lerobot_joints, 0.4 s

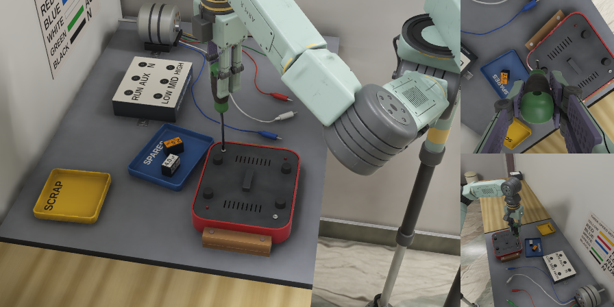R joints -59 110 60 112 59 108 85, 599 -18 223, -1 0 -100, -52 85 0, 31. Torso joints 584. Base. Camera 659 885 886, -6 -73 -68, -100 8 0
{"j1.pos": -59.3, "j2.pos": 109.6, "j3.pos": 60.0, "j4.pos": 112.3, "j5.pos": 58.5, "j6.pos": 107.9, "j7.pos": 85.0, "grip.pos": 26, "t1.pos": 584.4, "forward.pos": 0.0, "left.pos": 0.0, "turn_left.pos": 0.0}

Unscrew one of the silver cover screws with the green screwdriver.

{"j1.pos": -58.7, "j2.pos": 109.1, "j3.pos": 59.5, "j4.pos": 112.6, "j5.pos": 59.1, "j6.pos": 108.5, "j7.pos": 134.5, "grip.pos": 0, "t1.pos": 584.6, "forward.pos": 0.0, "left.pos": 0.2, "turn_left.pos": 0.0}
